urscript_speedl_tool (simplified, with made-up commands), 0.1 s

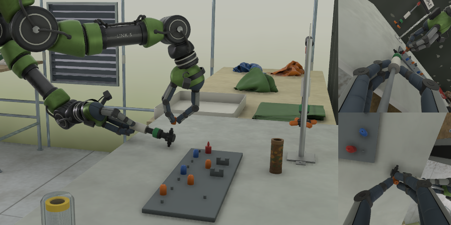R 21 290 1211, -26 96 7, -97 -25 -4, 3, tips 0 -11 145, 12 8 146, -12 11 146. L -107 330 1270, 92 23 -31, -7 -68 -73, 10, tips 0 15 144, 12 -15 147, -12 -8 145. Base. Camera 380, 0 22 97, 100 -1 0

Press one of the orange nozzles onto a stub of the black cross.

right: speedl(in_tool([-0.010, 0.001, 0.031, 0.00, -0.04, -0.01]), a=5)
right: rq_move(255)
right: set_thumb([0.000, 0.000, 0.000])
right: set_index([0.000, 0.000, 0.000])
right: set_middle([0.000, 0.000, 0.000])
left: speedl(in_tool([0.000, 0.000, 0.000, 0.00, 0.00, 0.00]), a=5)
left: rq_move(254)
left: set_thumb([0.000, 0.000, 0.000])
left: set_index([0.000, 0.000, 0.000])
left: set_middle([0.000, 0.000, 0.000])
set_base([0.000, 0.000, 0.00])
